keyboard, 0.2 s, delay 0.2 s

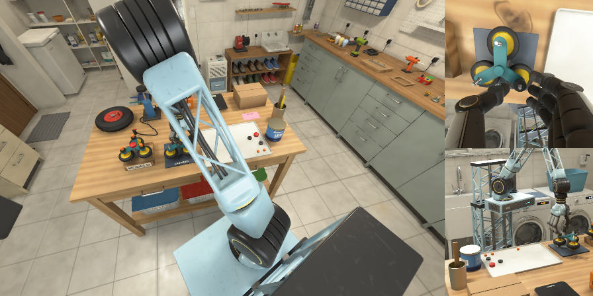R -207 702 649, 0 100 0, 96 0 28, 36, tips 0 -31 176, 30 28 178, 0 29 178, -30 28 178. Camera 1710, 0 76 65, 100 0 0

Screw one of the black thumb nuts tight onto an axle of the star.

> q22
